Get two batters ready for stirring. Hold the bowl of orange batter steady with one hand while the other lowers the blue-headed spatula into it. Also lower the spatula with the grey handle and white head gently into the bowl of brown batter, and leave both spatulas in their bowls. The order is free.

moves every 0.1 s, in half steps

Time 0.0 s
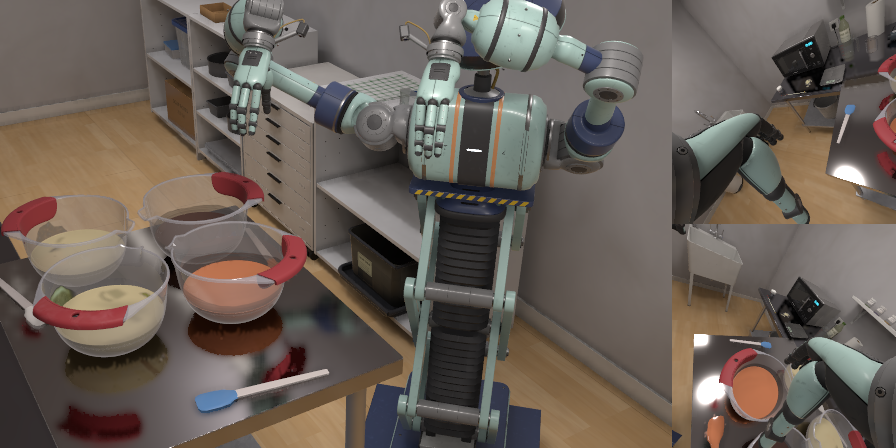C528 R464655648499600501477501403096t515488623i521606624m504606625r487607622e453652741 L543645604500600500523500597096t515512623i521394624m504394625r487393622e631619627

R501500506 L502500504
R501496506 L502494504
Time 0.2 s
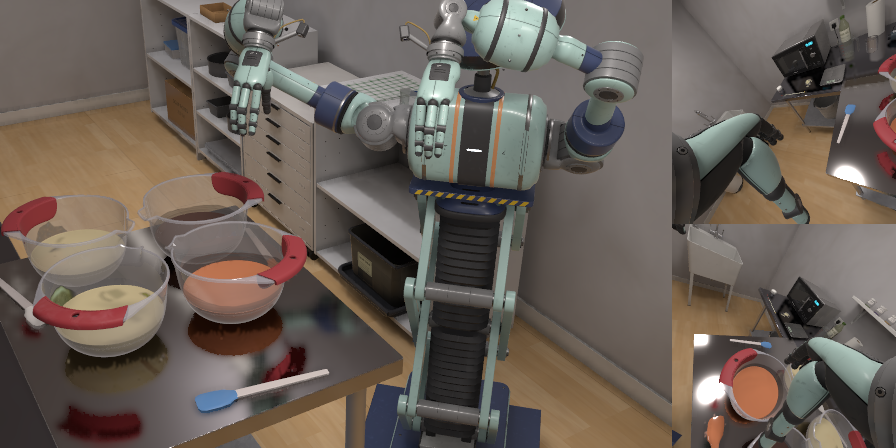C528 R464655649500600501477501403096t515488623i521606624m504606625r487607622e453652741 L543645604500600500523500597096t515512623i521394624m504394625r487393622e631619627

R501486506e503468490 L500484503e493498490
R501472506e503454490 L500470503e491482488
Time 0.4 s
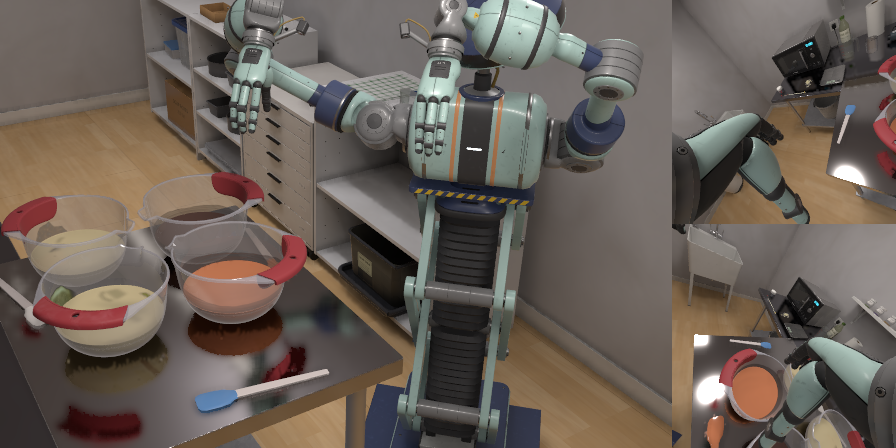C528 R464653648500600501477501403096t515488623i521606624m504606625r487607622e453651741 L543643603500600500524500597096t515512623i521394624m504394625r487393622e631618627

R501458506e503440490 L502456504e493470490
R501450506e507432490 L501450506e492466491
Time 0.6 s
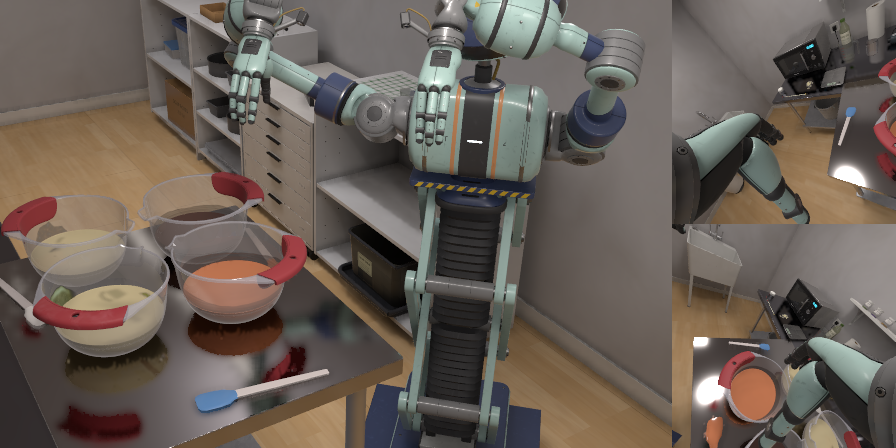C528 R464648649500600501477501403096t515488623i521606624m504606625r487607622e453646741 L543638603500600500523500597096t515512623i521394624m504394625r487393622e631613627

R501448506e507430490 L502448504e489466491
R501454506e504436488 L502454504e490468490
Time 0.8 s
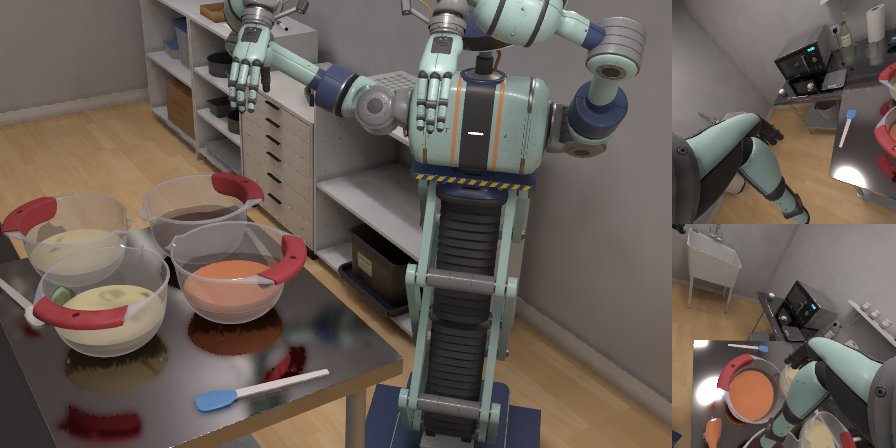C528 R464642649500600501477501403096t515488623i521606624m504606625r487607622e454640742 L544632604500600500523500597096t515512623i521394624m504394625r487393622e630608628

R499458504e503440487 L500458503e491470488
R499460504e501440488 L500460503e491470488
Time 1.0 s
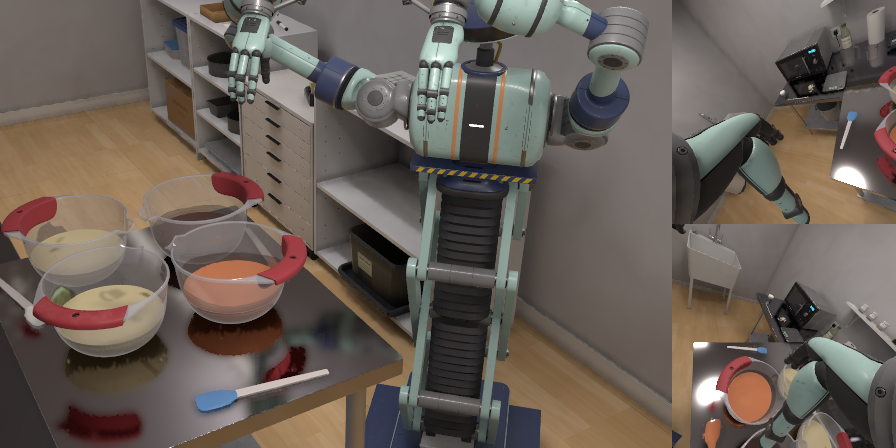C528 R464638648500600501477501403096t515488623i521606624m504606625r487607622e454636742 L544627603500600500523500597096t515512623i521394624m504394625r487393622e630603628

R501458506e504438488 L500456503e491470488
R502458507e504440488 L501458506e491470488
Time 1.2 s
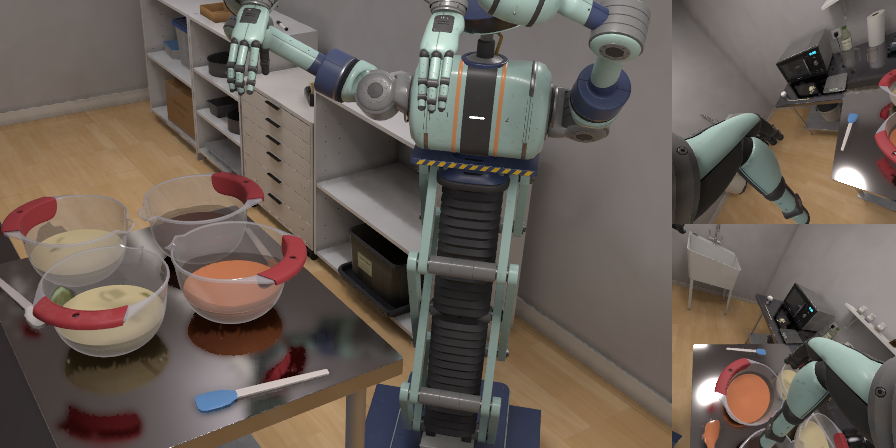C528 R464633649500600501477501403096t515488623i521606624m504606625r487607622e454631742 L543623603500600500523500597096t515512623i521394624m504394625r487393622e630599628

R501458506e504440488 L501458506e491470488
R501462506e503442487 L502460504e491472488
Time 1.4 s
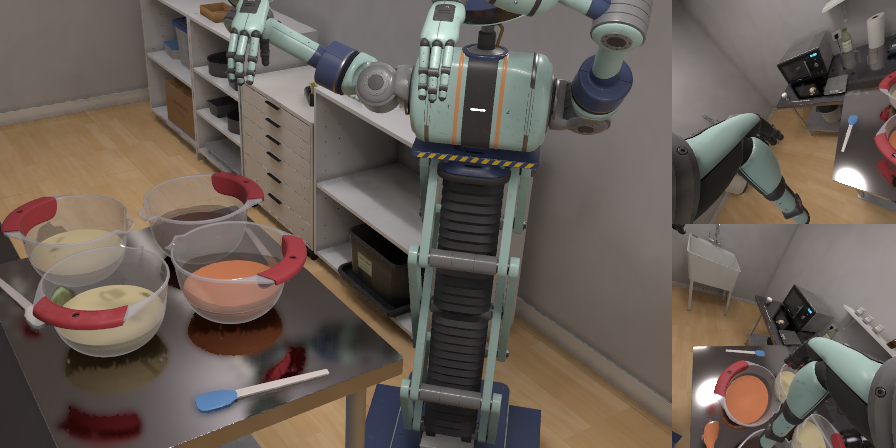C528 R464628649500600501477501403096t515488623i521606624m504606625r487607622e454627742 L544618604500600500523500597096t515512623i521394624m504394625r487393622e630594628

R501464506e503444487 L500462503e493474487
R501466506e501444488 L500464503e493474487
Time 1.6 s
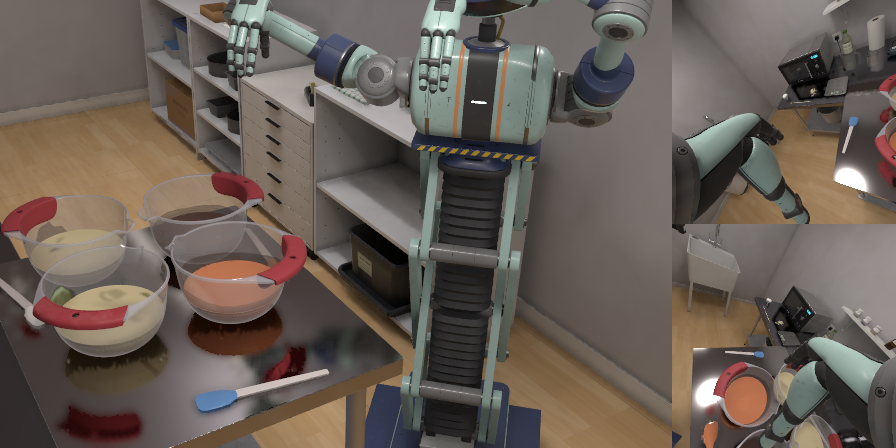C528 R464624649500600501477501403096t515488623i521606624m504606625r487607622e454623742 L543614603500600500523500597096t515512623i521394624m504394625r487393622e630590628

R499470504e500450487 L500470503e494474485
R501482506e498462486 L502484504e494486485
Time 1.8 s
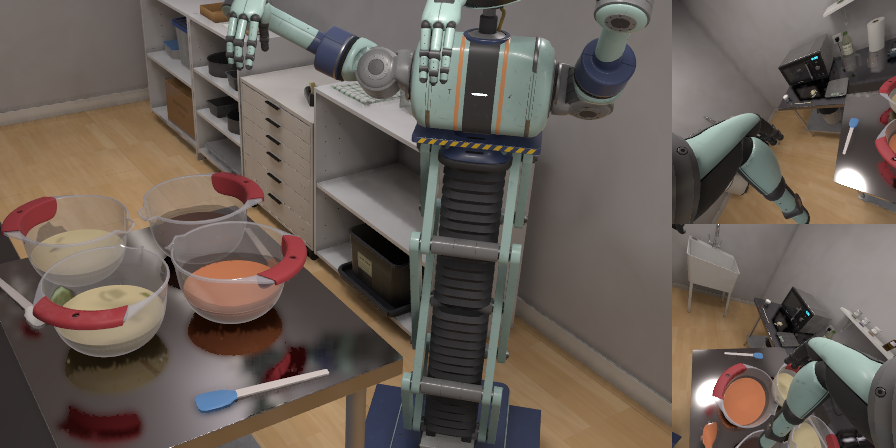C528 R464621648500600501477501403096t515488623i521606624m504606625r487607622e453619742 L543611603500600500523500597096t515512623i521394624m504394625r487393622e631586627

hold
R501502506
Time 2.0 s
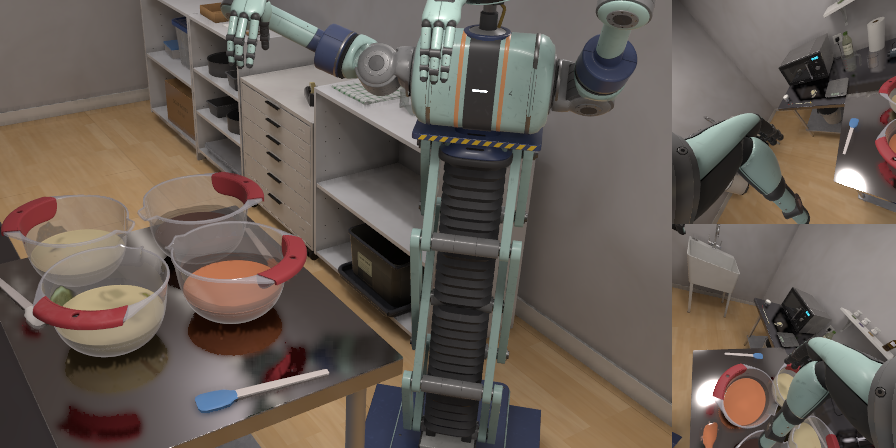C528 R465621648500600501477501403096t515488623i521606624m504606625r487607622e453619741 L544612604500600500523500597096t515512623i521394624m504394625r487393622e631584627

L500498503
hold
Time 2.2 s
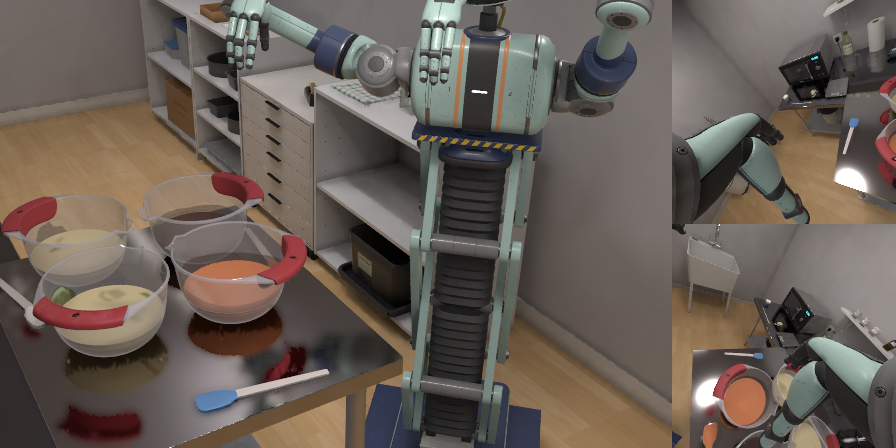C528 R464622648500600501477501403096t515488623i521606624m504606625r487607622e453619741 L543612603500600500523500597096t515512623i521394624m504394625r487393622e631585627

hold
Rm500499500
Ri498500500m500488501r500494501
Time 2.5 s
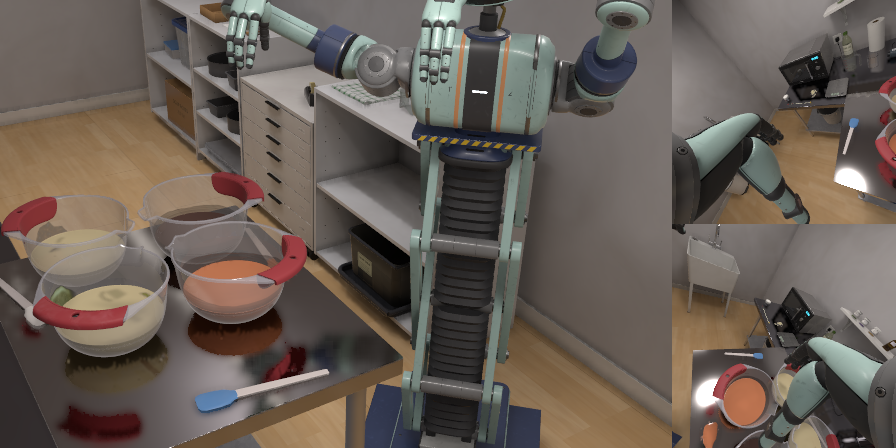C528 R464621648500600501477501403096t515488623i521606624m504605625r487606622e453619741 L544611603500600500523500597096t515512623i521394624m504394625r487393622e631585627

Ri496500500m500457488r500467498
Ri495500500m502443464r502439474
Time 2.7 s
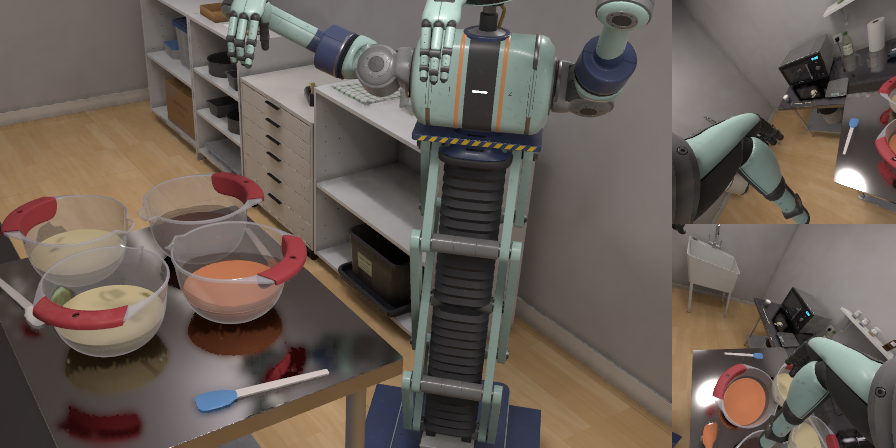C528 R464621648500600501477501403087t515488623i518605624m504574619r487582622e453619741 L544611603500600500523500597096t515512623i521394624m504394625r487393622e631585627

Rm502458455r502446453
Ri498500500m502482467r504473451
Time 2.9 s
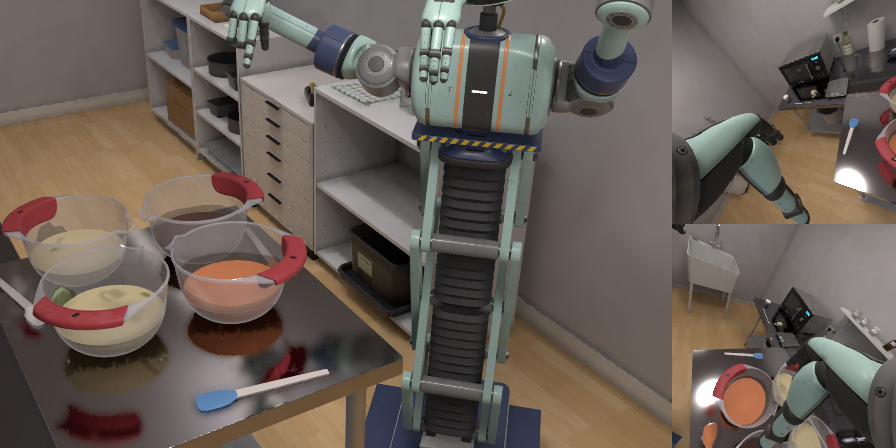C528 R464621648500600501477501403072t515488623i516604624m506546585r490542585e453619741 L543611603500600500523500597096t515512623i521394624m504394625r487393622e631585627

Rr501494474
Rm500498493
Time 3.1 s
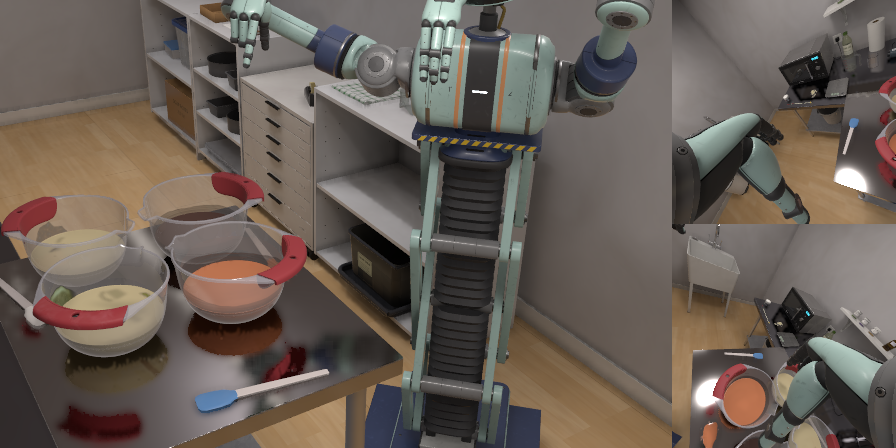C528 R464621648500600501477501403072t515488623i515605624m506543578r490540570e453619741 L544611603500600500523500597096t515512623i521394624m504394625r487393622e631585627

Rm500500496r500500496
R496508515499498502500t500503501i500497501m500500497
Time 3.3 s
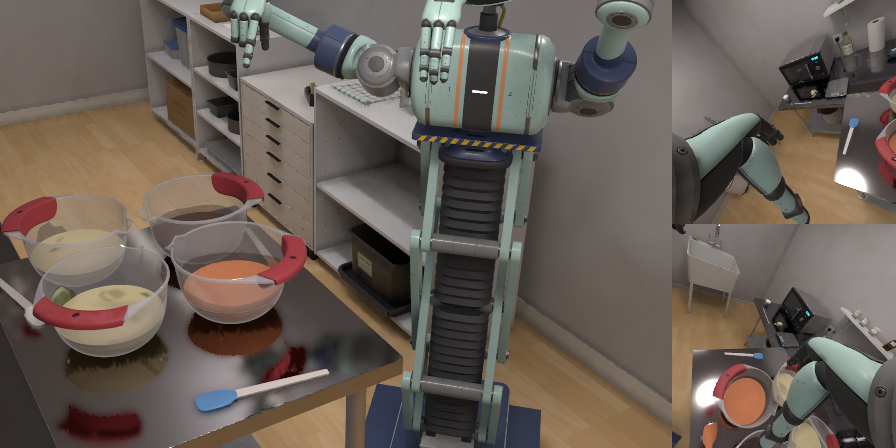C528 R464621649499600501477501403072t515488623i515605624m506543575r490540568e453619741 L544611603500600500523500597096t515512623i521394624m504394625r487393622e631585627

R489526534500494503500t500506502i500494502
R482540549502490504500t500509501i500491501e460596457
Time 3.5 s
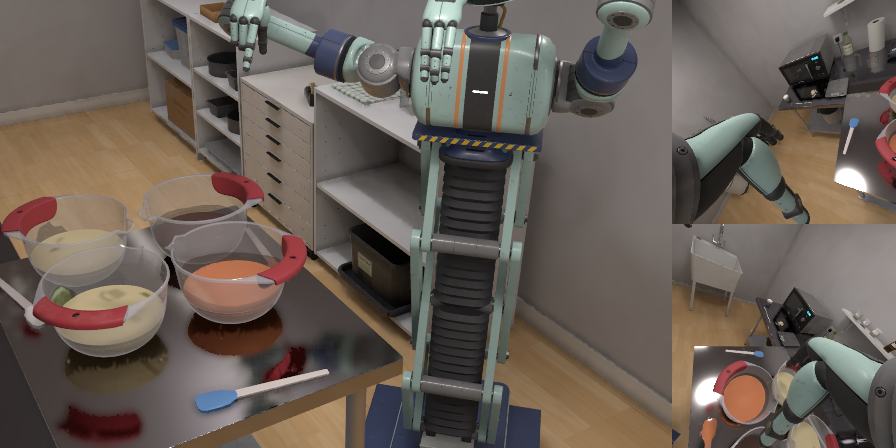C528 R463625652498600501480501402065t515492624i515601625m506543574r490540567e451625741 L544611603500600500523500597096t515512623i521394624m504394625r487393622e631585627

R487534540500492503500t500510501i500490501e460598431
R492524524t500510499i500490497
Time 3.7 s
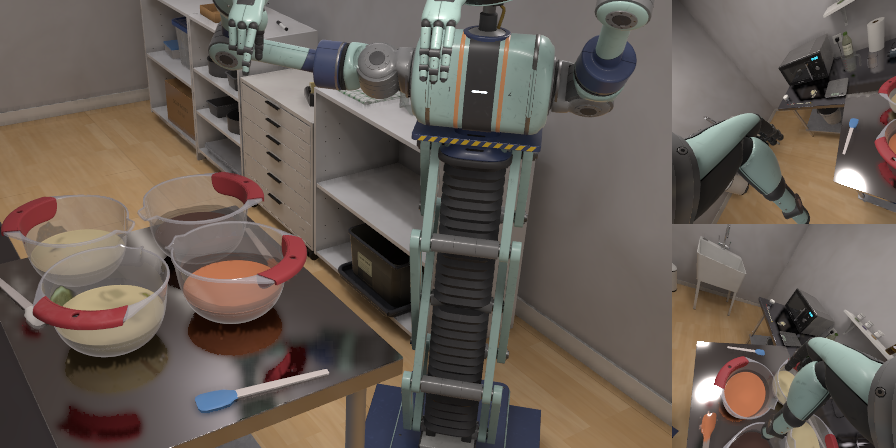C528 R462627655497600500482500402054t515499625i515593626m506543574r490540567e445639731 L543611604500600500523500597096t515512623i521394624m504394625r487393622e631585627

R496520515502496501500t500509495i500490492
R503518512500496503500t500510489i500490487e494518485
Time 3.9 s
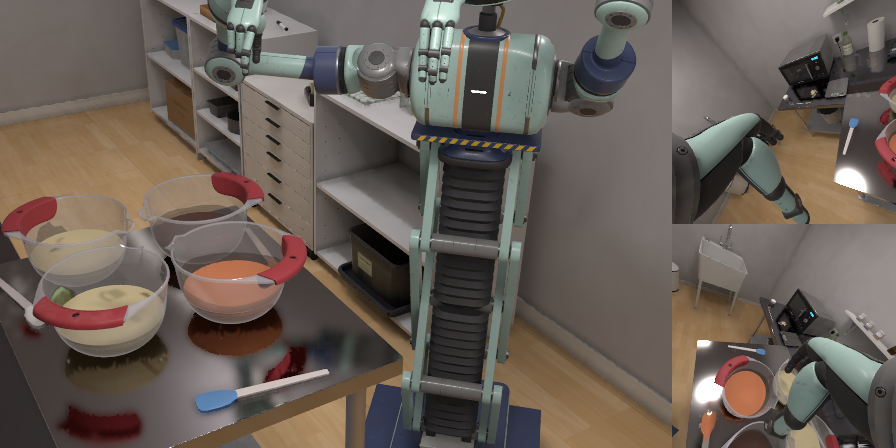C528 R461629655497600500484500401043t515506622i516585620m506543574r490540567e443646724 L543611603500600500523500597096t515512623i521394624m504394625r487393622e631585627

R506514512500496503500t500510485i500491485e500498513
R501512516500496503500t501509487i501492490e505492524 Le490512490
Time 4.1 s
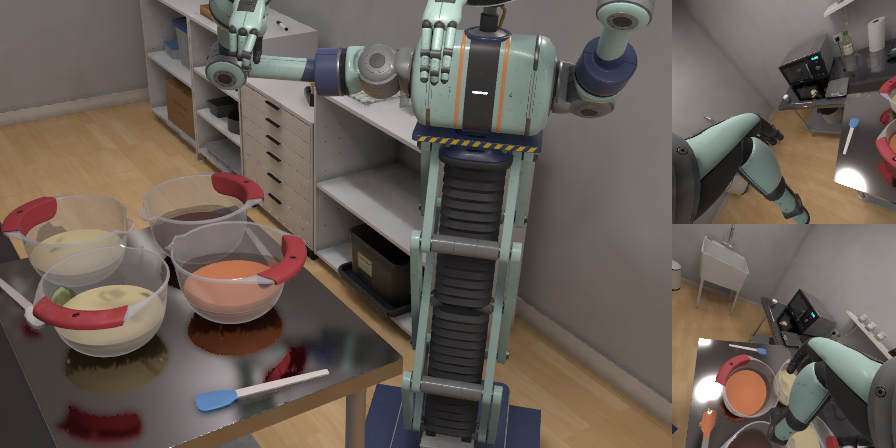C528 R462630656496600500485500401033t516513612i516579610m506543574r490540567e443648723 L544611603500600500523500597096t515512623i521394624m504394625r487393622e631585627

R495512516t501507492i501496495e505494524 Le491510488
R495514514499498502500t500504497i500497499e503504512
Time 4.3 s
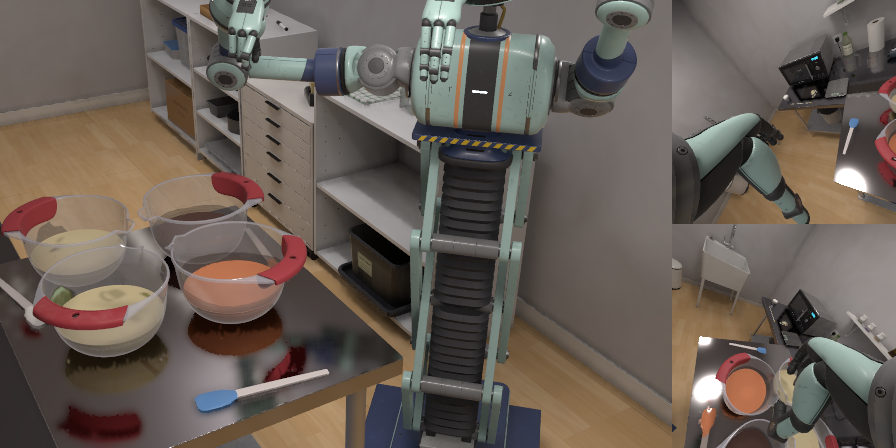C528 R461632657495600500485499401027t517517607i516576607m506543574r490540567e444649725 L543611604500600500523500597096t515512623i521394624m504394625r487393622e631585627

R497514510t500503499i500497500e502508501
R498512509500496500500i500499500e501504498
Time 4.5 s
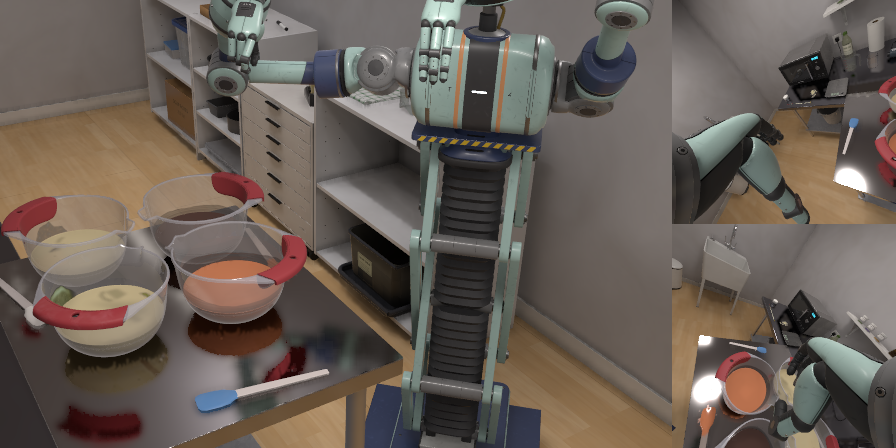C528 R460634658495600499486499401025t516519607i516574607m506543574r490540567e444652724 L543611603500600500523500597096t515512623i521394624m504394625r487393622e631585627

R499510512502496501500t500506499i500496499m500500498r500500498e500506500
R499512514t500502500i500499500m501500500r500500499e500508500
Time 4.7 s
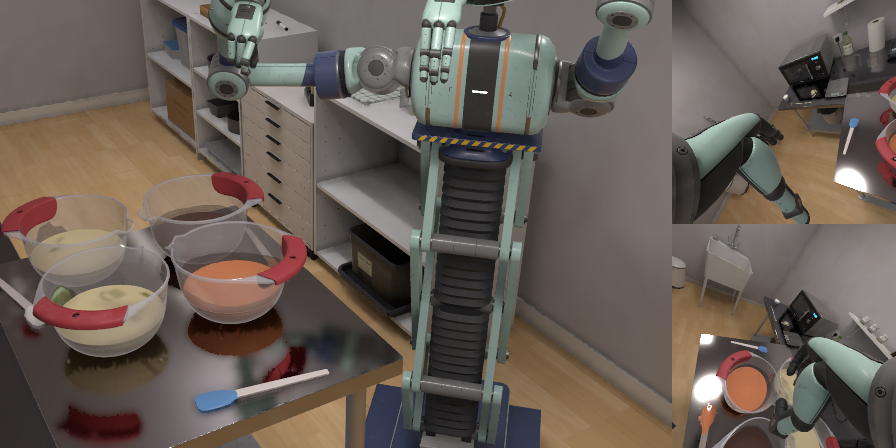C528 R460635659494600500488499401021t516522606i517572607m506543573r490540565e444654723 L544611603500600500523500597096t515512623i521394624m504394625r487393622e631584627

R499510514499498502500t500501500i500497500m501500500e501506506
R496522515499494502500t500498500i500501500m500500501r500500501e503518502
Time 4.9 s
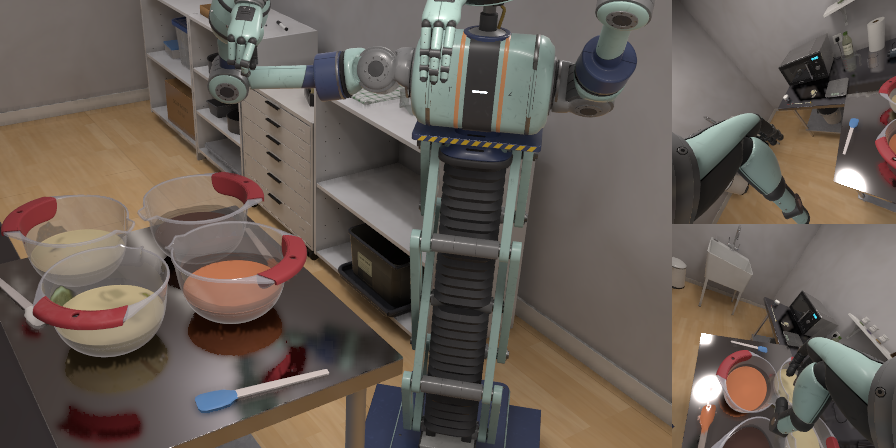C528 R460636660494600498489498401021t516522606i517572607m507543574r490540565e444656723 L544611604500600500523500597096t515512623i521394624m504394625r487393622e631585627

R495552516499490504500i500501500e508552509
R494580518498488506500e518580509
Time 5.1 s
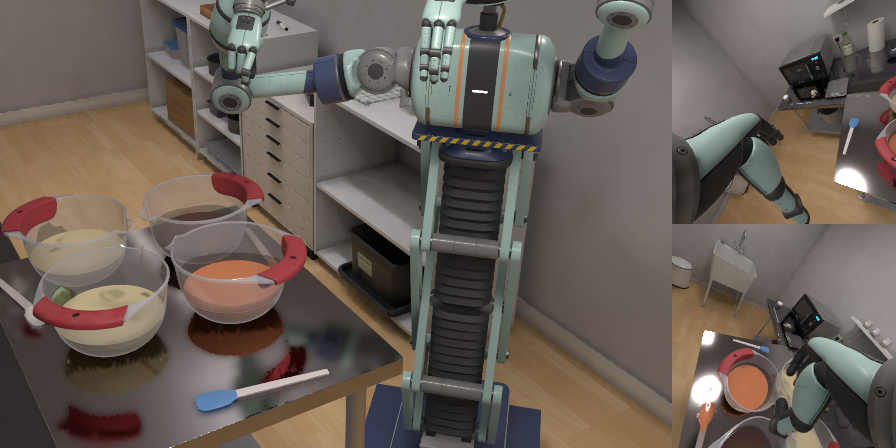C528 R459643661492600497493496400023t516521606i517573607m506543574r490540566e445663723 L544611604500600500523500597096t515512623i521394624m504394625r487393622e631584627

R495594506498486506500e526588522
R497600490498484506500e531576539
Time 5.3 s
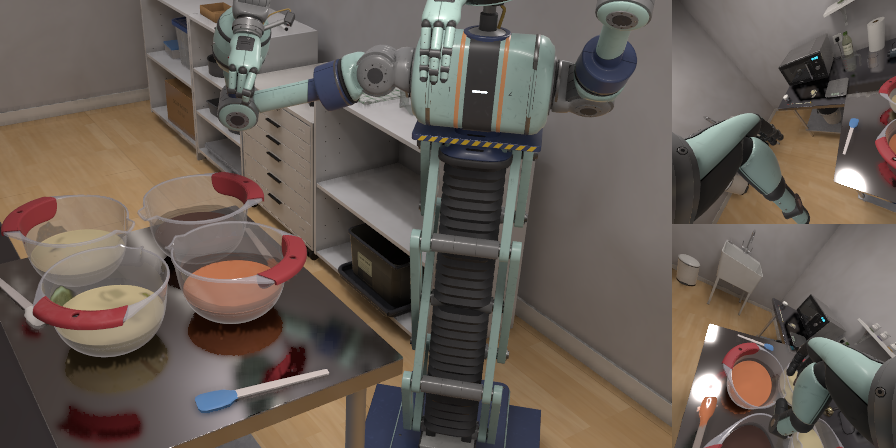C528 R458654660490599496499496400023t516520606i517573607m506543574r490540566e448674725 L543611603500600500523500597096t515512623i521394624m504394625r487393622e631584627

R502596464495484504500e530562533
R506590449493486502500e525550517
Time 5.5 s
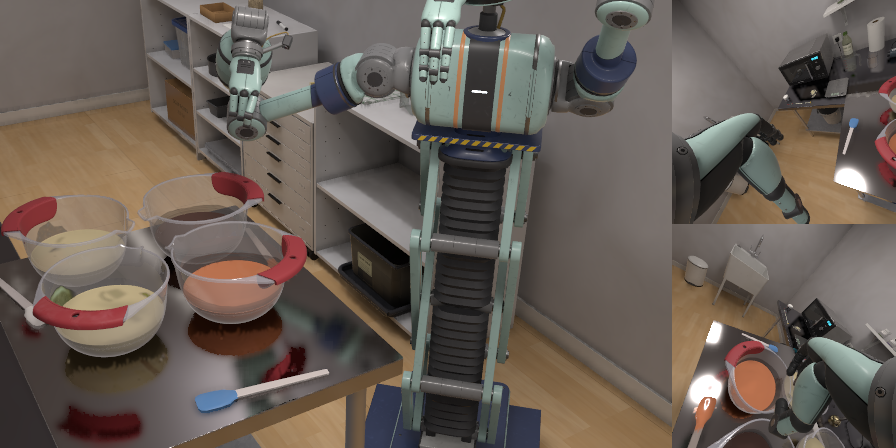C528 R459664656489599494505494400023t516520606i517573607m506543574r490540566e452683729 L543611604500600500523500597096t515512623i521394624m504394625r487393622e631585627

R510580435493488502500
R511572423493488502500
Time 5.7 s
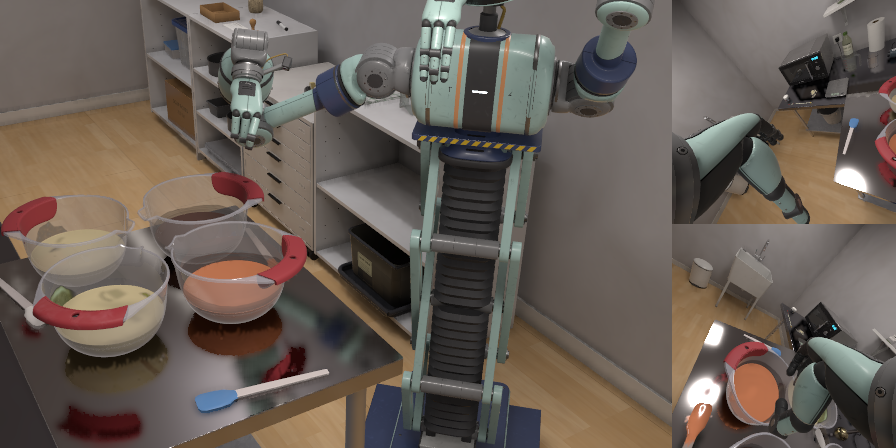C528 R460673648489599491509492401023t516520606i517573607m506543574r490540566e455688731 L544611604500600500523500597096t515512623i521394624m504394625r487393622e631585627

R510562415494488501500
R510556412493490500500
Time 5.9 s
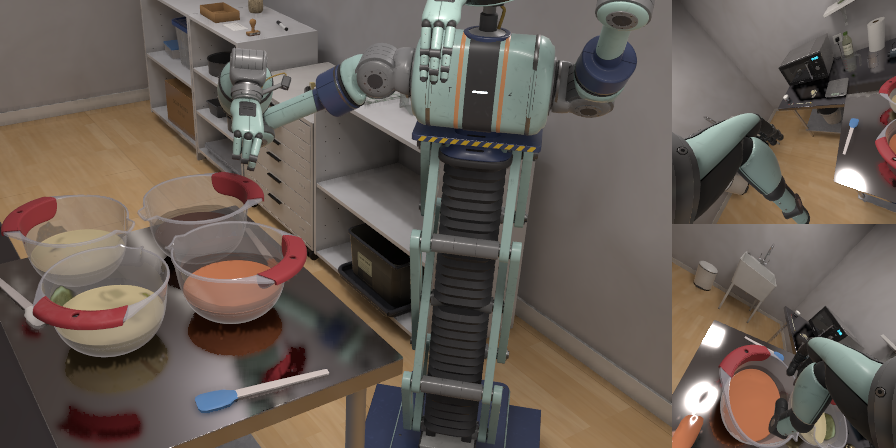C528 R461680638489599489514491401023t516520606i517573607m506543574r490540566e455689730 L544611603500600500523500597096t515512623i521394624m504394625r487393622e631585627

R511550410493492500500
R512544406496492499500
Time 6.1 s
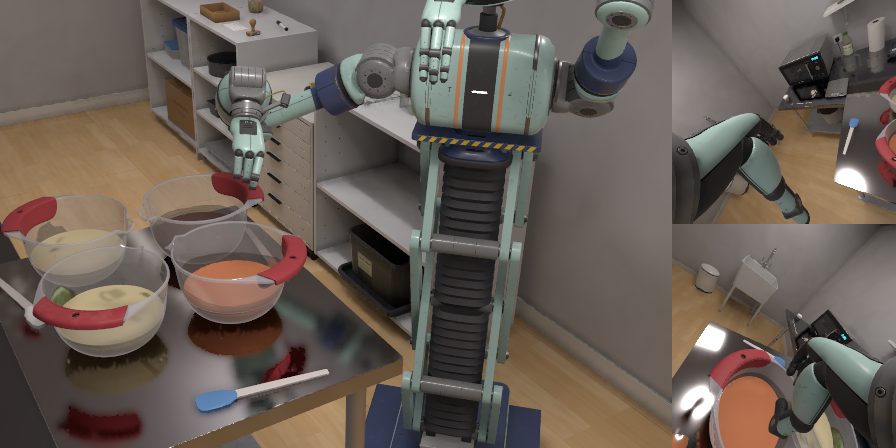C528 R462686628490599487517489402023t516520606i517573607m506543574r490540566e454687728 L543611604500600500523500597096t515512623i521394624m504394625r487393622e631585627

R510540405496492499500e470456437
R509538403496494499500e481476420
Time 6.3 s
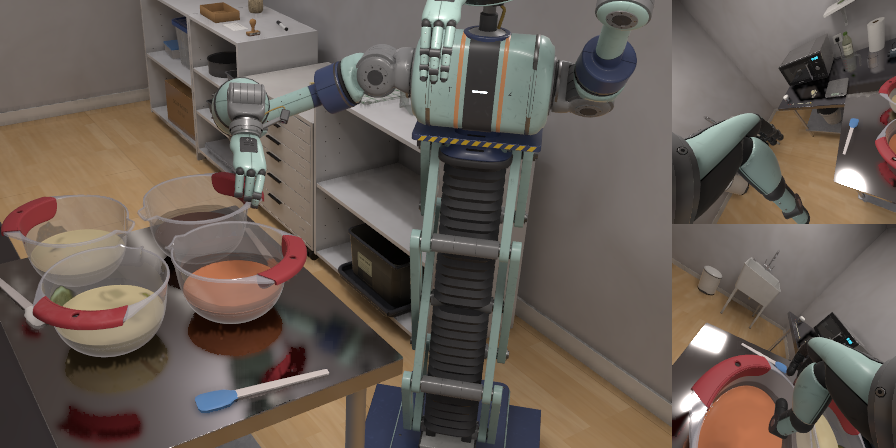C528 R463691617490599486520488403023t516520606i517573607m506543574r490540566e451683723 L544611604500600500523500597096t515512623i521394624m504394625r487393622e631585627

R507538399496494499500e494500402
R507536399496494502500e511522387
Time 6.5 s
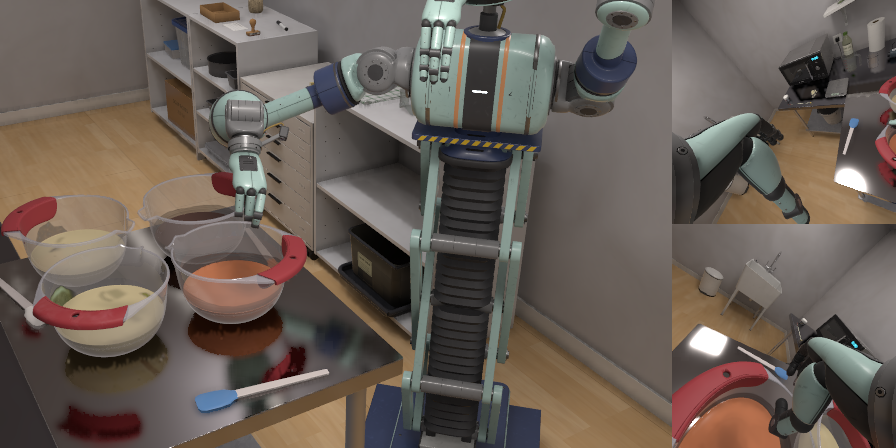C528 R464695606491599486522488403023t516520606i517573607m506543574r490540566e450682715 L543611603500600500523500597096t515512623i521394624m504394625r487393622e631584627

R508534400497494500500e525538378
R510532399497494500500e536540374
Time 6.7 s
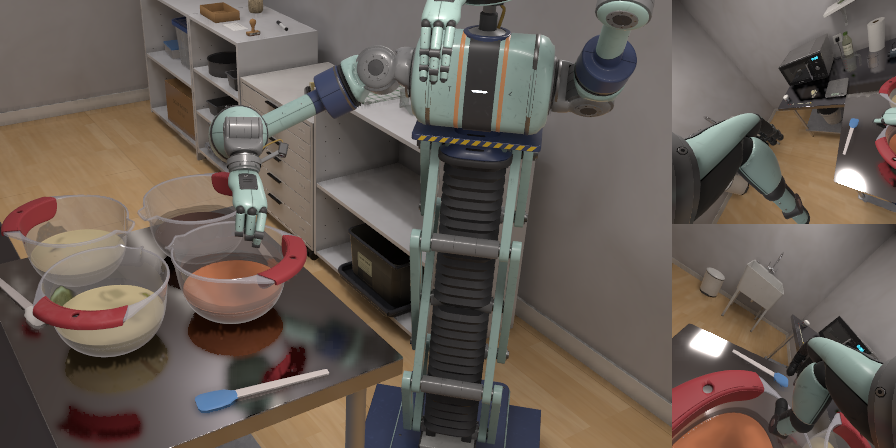C528 R465700595491599485524488404023t516520606i517573607m506543574r490540566e452685705 L543611603500600500523500597096t515512623i521394624m504394625r487393622e631584627

R508534400499494502500
R508538400500494503500
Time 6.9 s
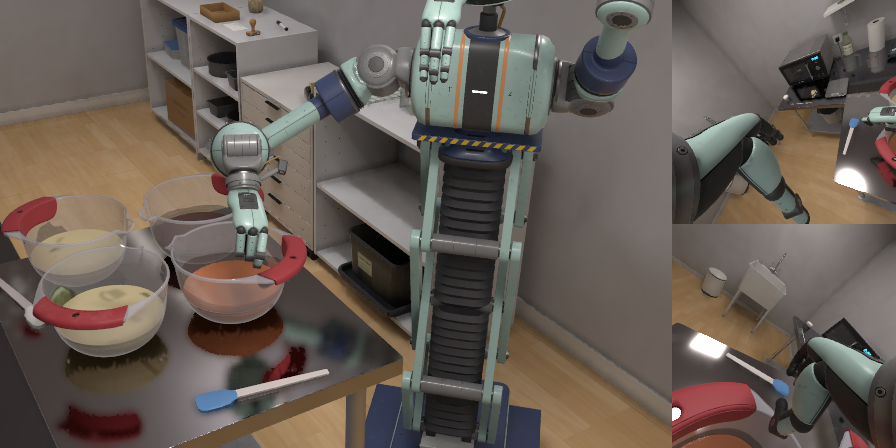C528 R466704584491599486527488404023t516520606i517573607m506543574r490540566e456689694 L544611603500600500523500597096t515512623i521394624m504394625r487393622e631585627

R507544405500496503500
R508550408502496504500
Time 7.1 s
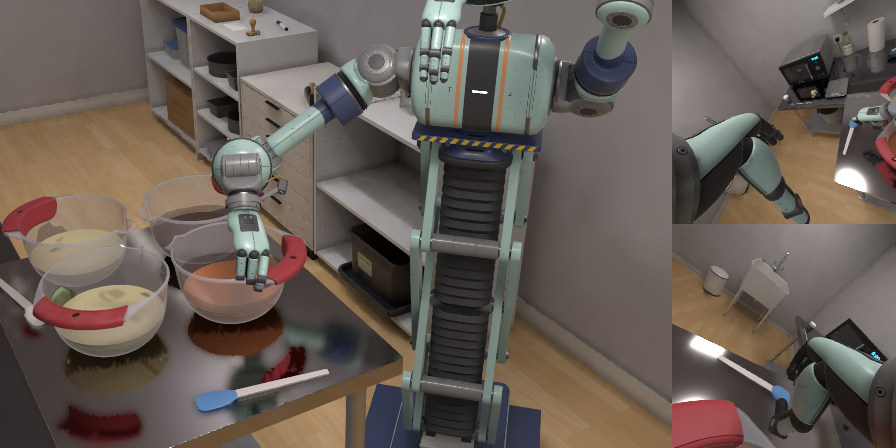C528 R467710574490599486529490405023t516520606i517573607m506543574r490540566e460691684 L544611603500600500523500597096t515512623i521394624m504394625r487393622e631584627

R506560416505494504500
R507570422506494505500
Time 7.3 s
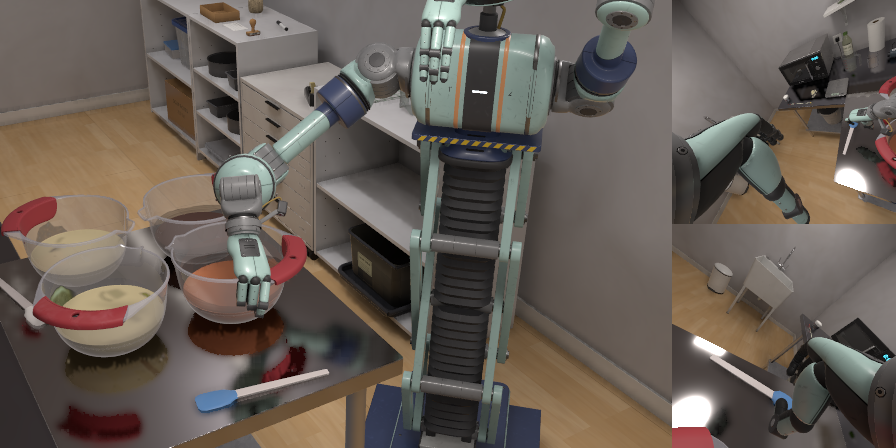C528 R468717565489599489532493405023t516520606i517573607m506543574r490540566e465691675 L544611603500600500523500597096t515512623i521394624m504394625r487393622e631584627

R505578441507494508500
R506584456507496508500
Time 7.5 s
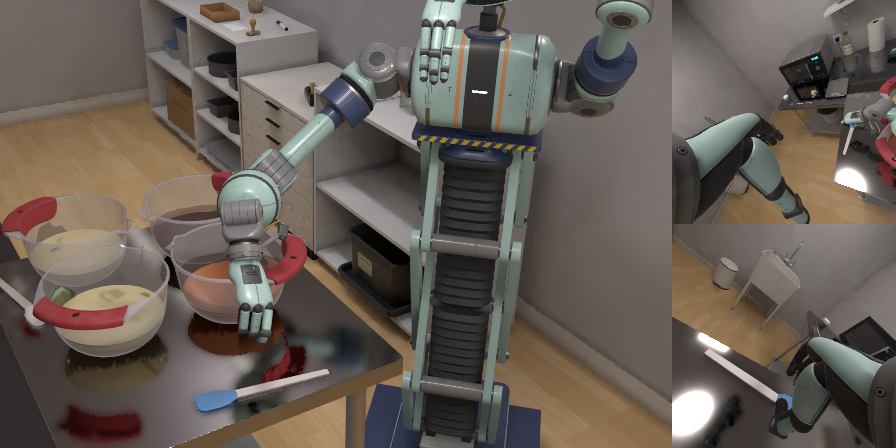C528 R468727559487599492534497406023t516520606i517573607m506543574r490540566e470692668 L544611603500600500523500597096t515512623i521394624m504394625r487393622e631584627

R503576477507498508500
R500562490505498506500
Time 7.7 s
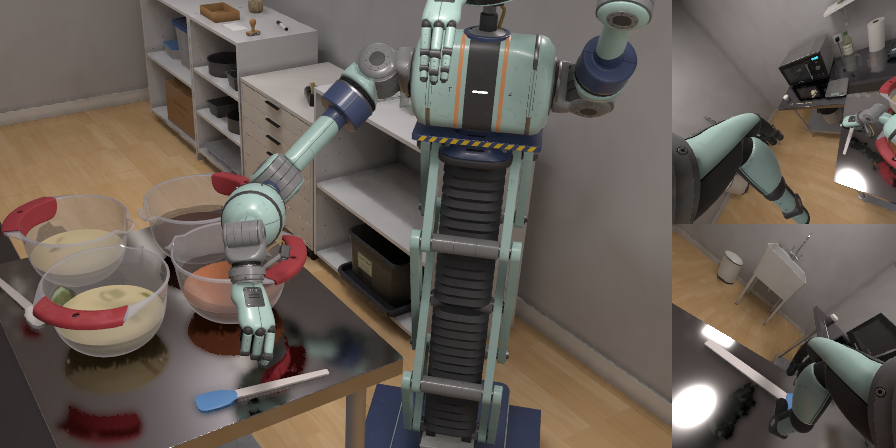C528 R468735556484599494535500406023t516520606i517573607m506543574r490540566e473693664 L544611603500600500523500597096t515512623i521394624m504394625r487393622e631584627

R498534499503498502500
R500508503
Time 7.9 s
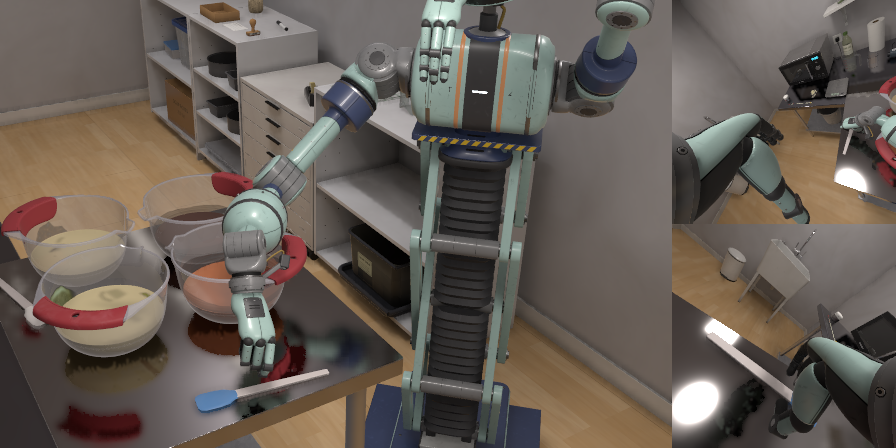C528 R468738556484599495536502407023t516520606i517573607m506543574r490540566e475693663 L544611603500600500523500597096t515512623i521394624m504394625r487393622e631584627

hold
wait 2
R501498506
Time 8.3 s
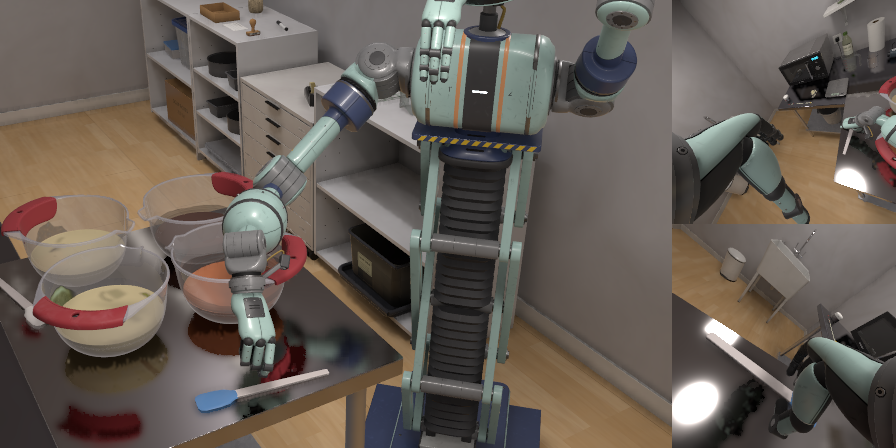C528 R468738556484599495536501407023t516520606i517573607m506543574r490540566e475693663 L544611603500600500523500597096t515512623i521394624m504394625r487393622e631584627

hold
R502496504e503476477
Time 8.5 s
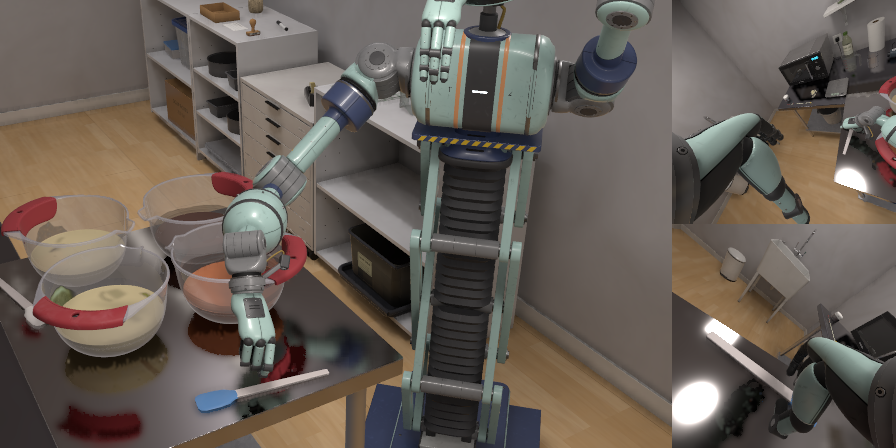C528 R468738556484599495536501407023t516520606i517573607m506543574r490540566e475693663 L544611603500600500523500597096t515512623i521394624m504394625r487393622e631584627

Re491464478
Re490460477
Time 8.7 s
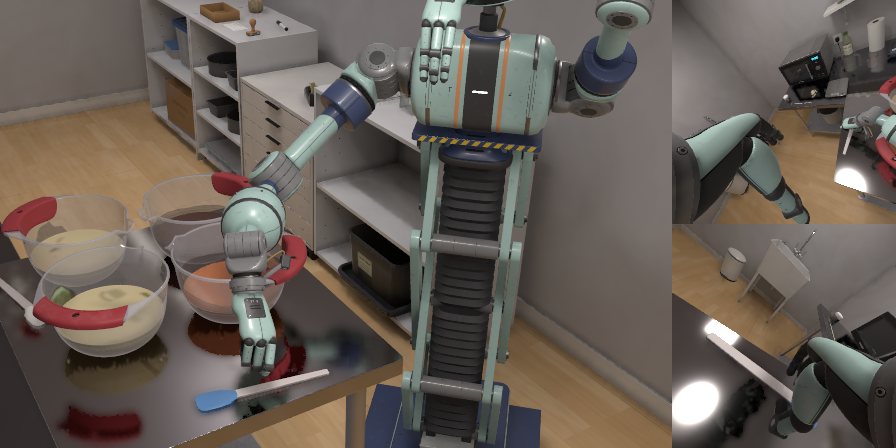C528 R469738556484599495536502407023t516520606i517573607m506543574r490540566e472690663 L544611603500600500523500597096t515512623i521394624m504394625r487393622e631585627

Re495462476
Re498462476
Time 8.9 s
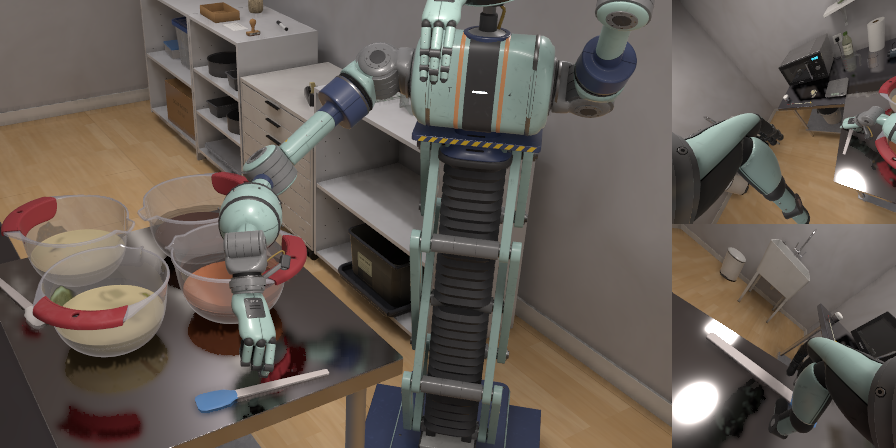C528 R468738556484599495536502407023t516520606i517573607m506543574r490540566e469686664 L544611603500600500523500597096t515512623i521394624m504394625r487393622e631585627

Re502466474
Re505468474
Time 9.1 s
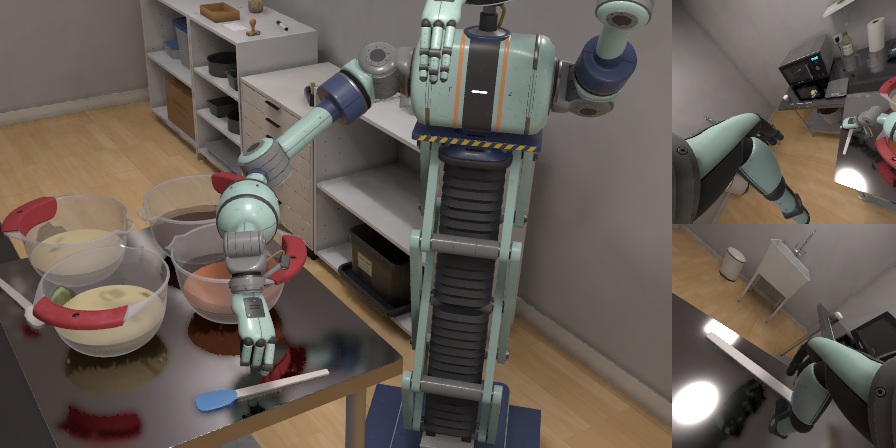C528 R468738556484599495536502407023t516520606i517573607m506543574r490540566e467683664 L543611603500600500523500597096t515512623i521394624m504394625r487393622e631584627

R502496504e506468472
R502494504e509470472
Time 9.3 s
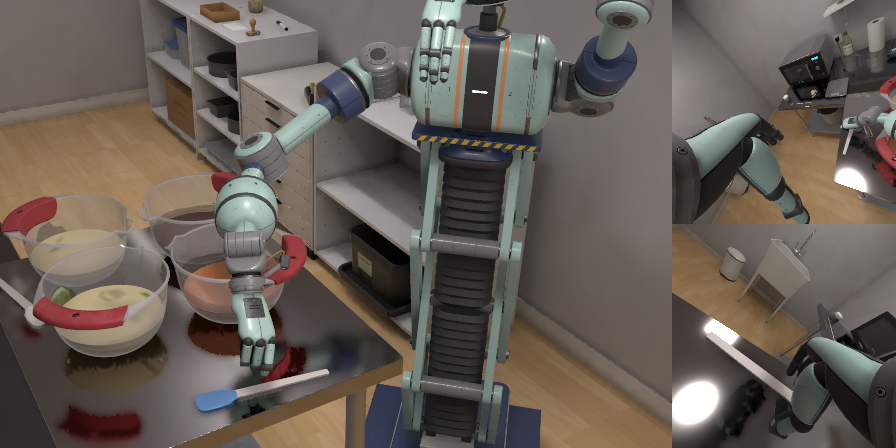C528 R468738556484599495536501407023t516520606i517573607m506543574r490540566e465679664 L544611603500600500523500597096t515512623i521394624m504394625r487393622e631584627

R502496504499500502500e510472470
R504494505e512472469
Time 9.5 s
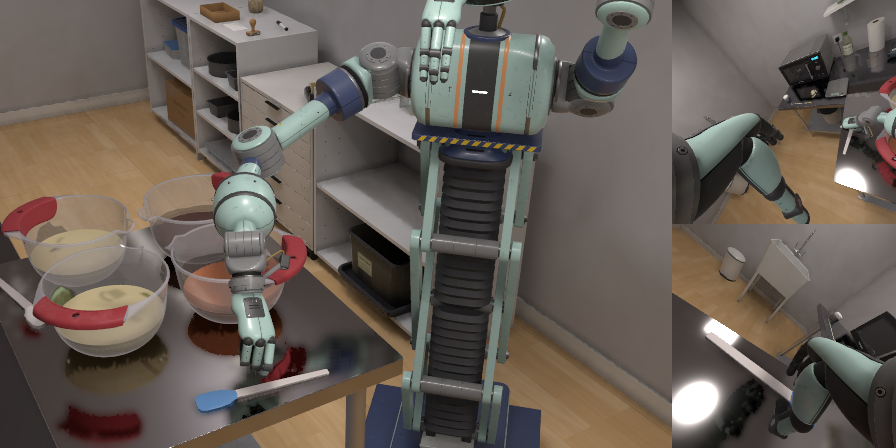C528 R468738556483599495536501407023t516520606i517573607m506543574r490540566e464675663 L544611603500600500523500597096t515512623i521394624m504394625r487393622e631584627

Re513474470
Re516474467
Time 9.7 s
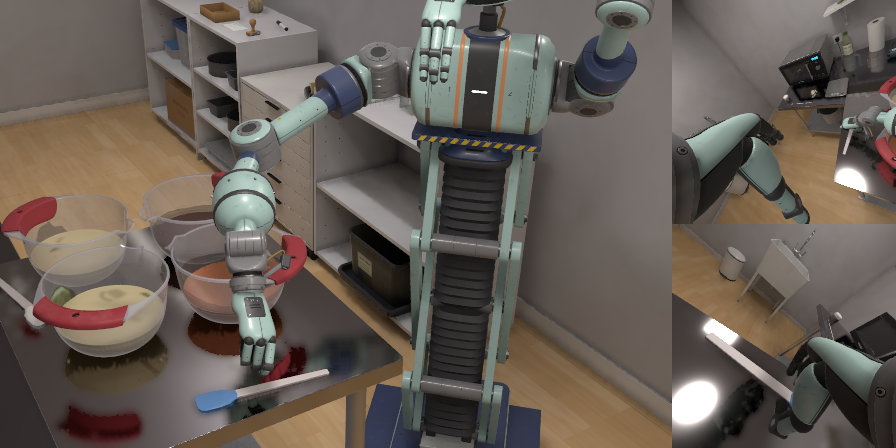C528 R468738556483598495536501407023t516520606i517573607m506543574r490540566e463671663 L544611603500600500523500597096t515512623i521394624m504394625r487393622e631584627

Re517474468
Re520480465
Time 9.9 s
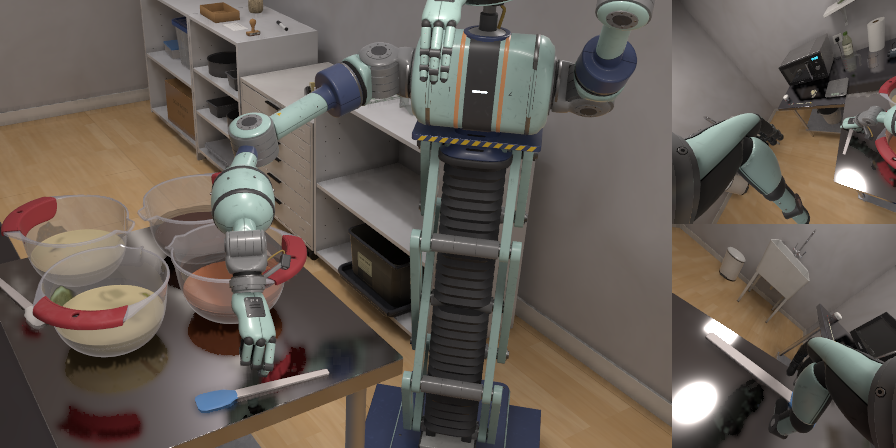C528 R468738556483598495536501407023t516520606i517573607m506543574r490540566e462667662 L544611603500600500523500597096t515512623i521394624m504394625r487393622e631584627

Re521482466
Re522480464
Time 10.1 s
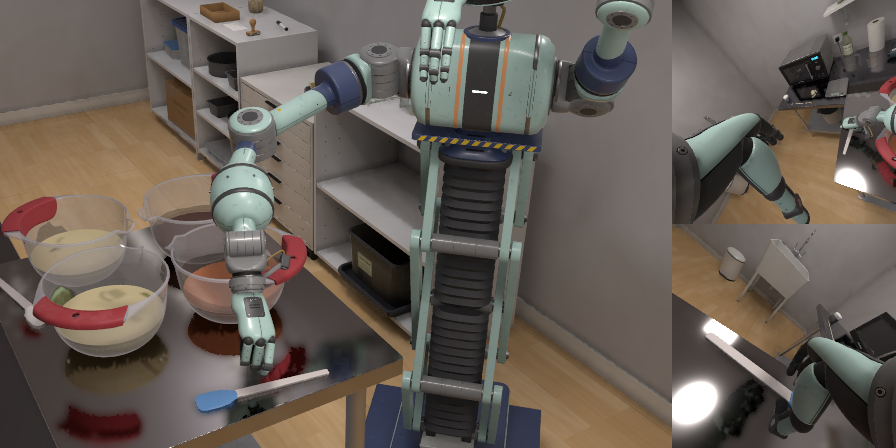C528 R468738556483598495536501407023t516520606i517573607m506543574r490540566e462664661 L544611603500600500523500597096t515512623i521394624m504394625r487393622e631584627

Re523486467
hold
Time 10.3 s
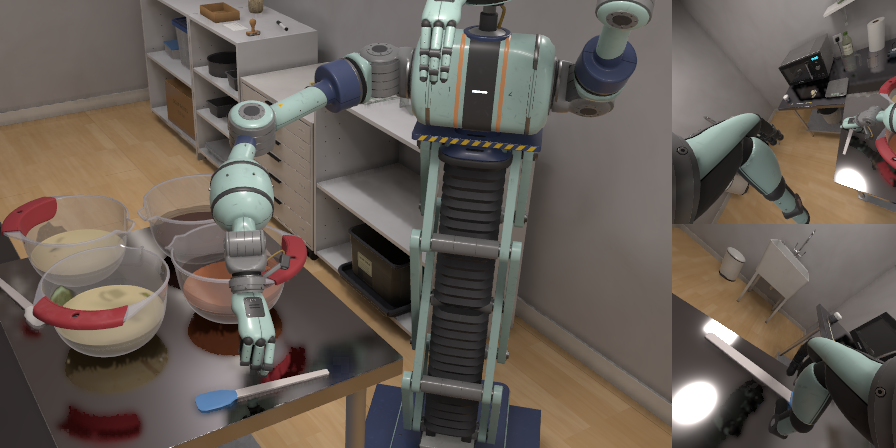C528 R468738556484599495536501407023t516520606i517573607m506543574r490540566e462661660 L544611603500600500523500597096t515512623i521394624m504394625r487393622e631584627

R505496506
hold
